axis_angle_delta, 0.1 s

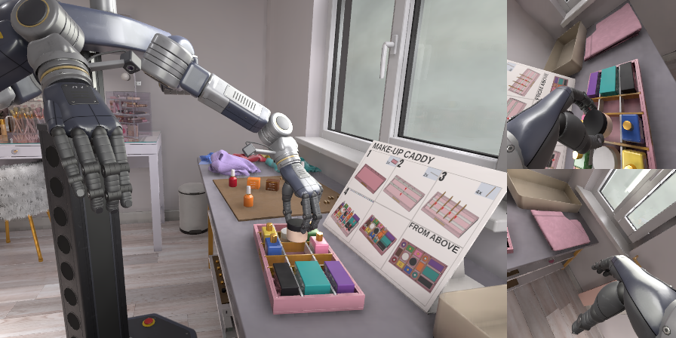R 401 -332 1013, 0 0 -100, 94 -34 0, 96, tips 15 -12 123, 21 106 124, 4 106 125, -13 107 122, -28 104 102. L 539 78 840, 0 0 -100, -89 45 0, 43, tips 15 -17 124, 24 -75 126, 6 -75 126, -10 -42 58, -22 -41 53. Base. Camera 762 -610 1143, -43 87 -24, 89 45 2

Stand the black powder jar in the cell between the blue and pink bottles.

right position: 0.0 0.0 0.0; rotation: -1.00 0.07 0.02 0.1
left position: -0.1 -0.1 -1.9; gripper: 2.8; thumb: 0.1 -0.8 -0.1; index: -0.1 0.4 -0.1; middle: 0.0 0.4 -0.1; ring: 0.0 0.0 -0.1; little: 0.0 0.0 -0.1
base: 0.0 0.0 0.0
